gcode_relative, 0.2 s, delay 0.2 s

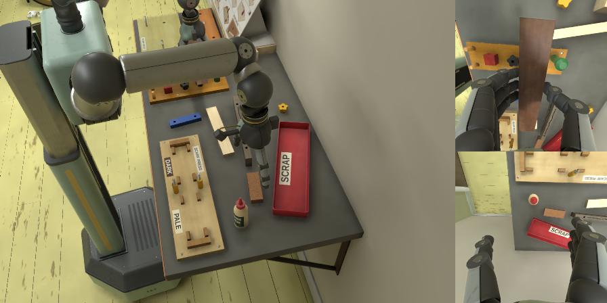R 417 -509 310, 0 0 -100, 0 100 0, 126, tips 0 -75 145, 23 74 147, 0 74 147, -23 74 147. L 426 150 170, 0 0 -100, 99 -11 0, 34, tips 0 26 145, 23 -26 147, 0 -26 147, -23 -26 147. Base. Camera 181 -1139 1132, 17 63 -76, 95 -31 -5

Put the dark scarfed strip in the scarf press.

T2 G91 G1 X0.1 Y0.3 Z-0.2 A0.0 B0.0 C0.0 S19.0
M100 (base) -20.5 -48.0 0.0
